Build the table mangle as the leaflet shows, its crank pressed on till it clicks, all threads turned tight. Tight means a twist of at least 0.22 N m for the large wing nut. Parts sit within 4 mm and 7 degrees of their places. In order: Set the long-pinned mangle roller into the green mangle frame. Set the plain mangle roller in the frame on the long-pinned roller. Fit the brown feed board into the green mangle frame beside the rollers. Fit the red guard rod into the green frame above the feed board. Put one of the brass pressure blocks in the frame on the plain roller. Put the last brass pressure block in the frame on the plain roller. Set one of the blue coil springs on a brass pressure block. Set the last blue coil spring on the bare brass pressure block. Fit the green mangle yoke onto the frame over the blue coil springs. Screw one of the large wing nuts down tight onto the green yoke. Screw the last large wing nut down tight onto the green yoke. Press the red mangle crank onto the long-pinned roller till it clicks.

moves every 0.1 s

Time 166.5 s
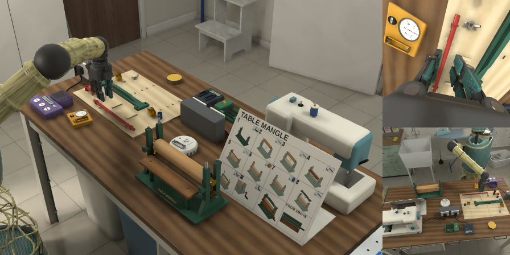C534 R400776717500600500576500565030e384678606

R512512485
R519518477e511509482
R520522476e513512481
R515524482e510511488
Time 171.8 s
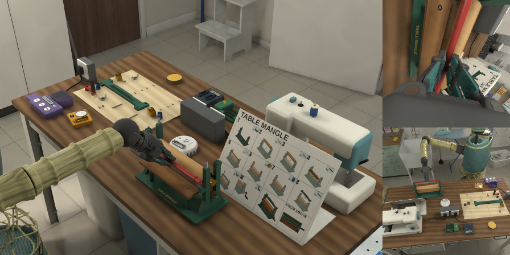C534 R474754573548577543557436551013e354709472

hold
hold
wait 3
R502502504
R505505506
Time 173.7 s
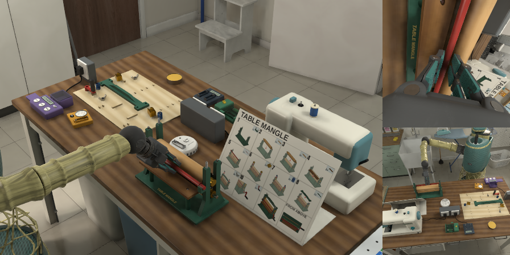C534 R477763577548577543557436551020e359710475

hold
hold
hold
hold
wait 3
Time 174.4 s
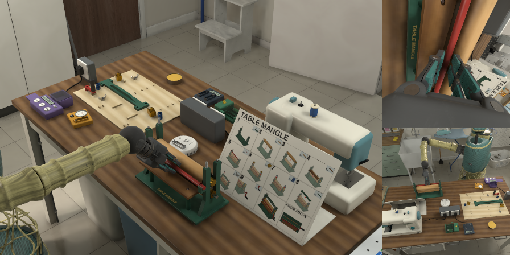C534 R477763577548577543557436551020e359710475

R496495497
R493488494e493502494
R492480494e491501493
R493474495e492496496
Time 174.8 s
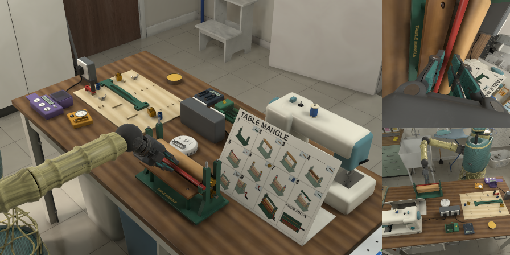C534 R475758574548576543557436551020e356710472

R495463503500500501500e496488502
R496453512499501502530e502479511
R495451527497502503500e509469522
R492456541495503504500e514463531
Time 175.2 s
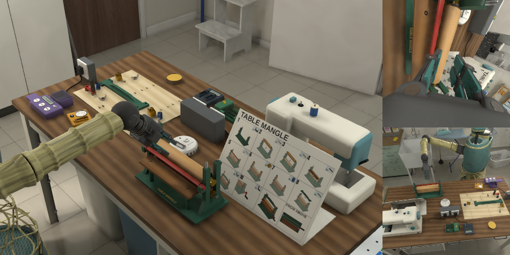C534 R473740580546578541560438551041e356702477

R491463550495503505500e518460539
R490470555495503506500e519461545
R490479558494504507500e520464550
R490487560494505507500e520467553
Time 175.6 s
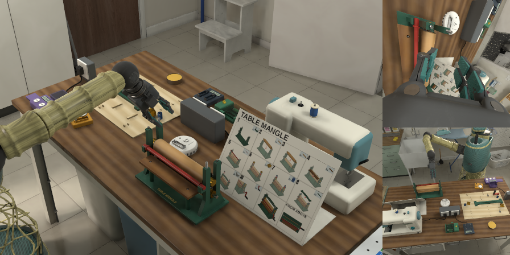C534 R470727600542584534567446552050e365684496

R490496561495504507500e521472554
R489505561495504507500e521477555
R490513560495504507500e521483556
R490520559495504507500e520488556
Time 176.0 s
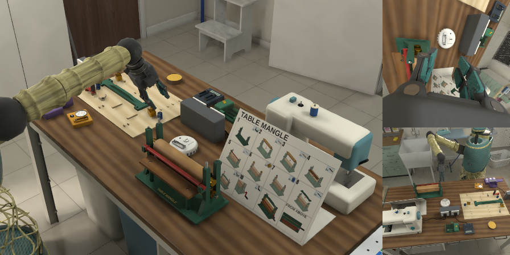C534 R465726627533591524575459551050e374674521

R490524557496504507500e520493555
R490527555496504506500e519498554
R490531554496503506500e519503554
R491533553496503507500e518507554
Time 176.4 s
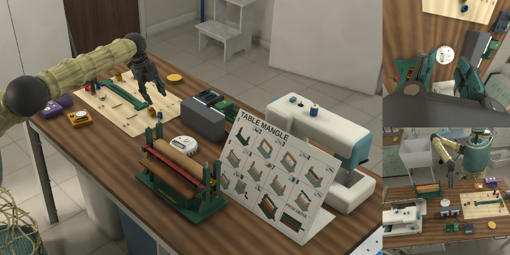C534 R460739655523596514583473549050e383673546

R491534552497504507500e517510555
R491534552497504506500e516513554
R491534551497503506500e515516555
R491535551497503506500e513519555
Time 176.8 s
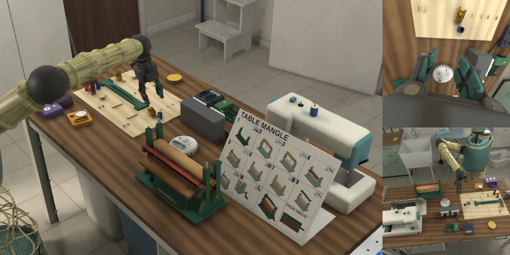C534 R456755678513599508588485545050e390678571

R491535551497503506500e512524556
R491534551497503506500e510526556
R491532547497503506500e507527552
R492528541498503505500e504525545
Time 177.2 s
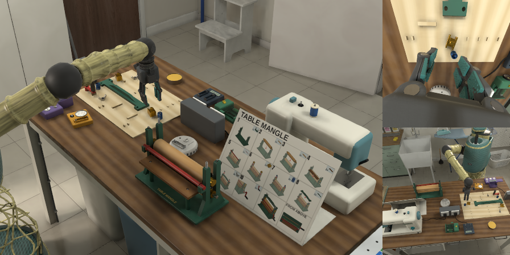C534 R452770701503600502591496541050e394690596

R495520528499502503500e502519531
R497511517500501502500
R498504507
hold
